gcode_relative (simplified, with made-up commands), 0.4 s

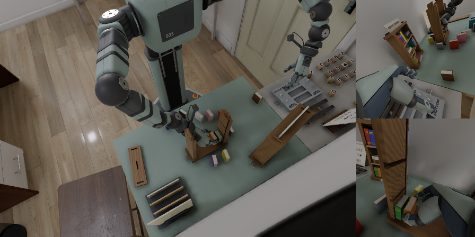R 493 -49 72, 0 66 -75, 100 0 0, 24, tips 13 13 104, 13 62 105, 5 38 53, -8 36 47. L 440 364 140, -17 -25 -95, -82 58 -1, 75, tips 13 5 105, 20 -83 105, 5 -84 105, -8 -34 55. Base. Camera 744 -269 891, -44 14 -89, 47 88 -9

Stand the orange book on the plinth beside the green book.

T1 G91 G1 X3.2 Y5.5 Z-9.0 A-0.1 B1.0 C-0.5 S8.8
T2 G91 G1 X0.0 Y0.0 Z0.0 A0.0 B0.0 C0.0 S75.7
